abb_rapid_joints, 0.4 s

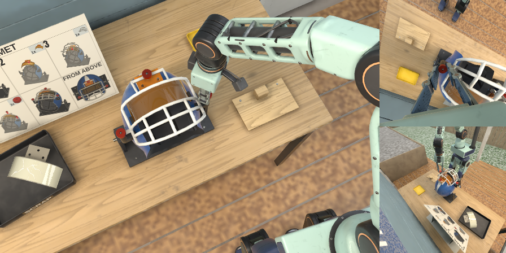R joints -2 36 29 100 -22 50 -9, 495 203 1002, 1 0 -100, -76 65 0, 27. Torso joints 434. Base. Camera 115 367 1976, 30 -9 -95, -29 -96 0
MoveAbsJ [-1.6,36.1,29.4,99.5,-22.2,49.7,-8.8], vmax, fine, tool0;
g_MoveTo 27.2;
Set_torso [433.8];
Set_base [0.0,0.0,0.0];

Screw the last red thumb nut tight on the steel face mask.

MoveAbsJ [4.1,38.4,37.4,99.3,-28.4,51.7,-33.6], vmax, fine, tool0;
g_MoveTo 39.5;
Set_base [0.1,-0.2,0.0];
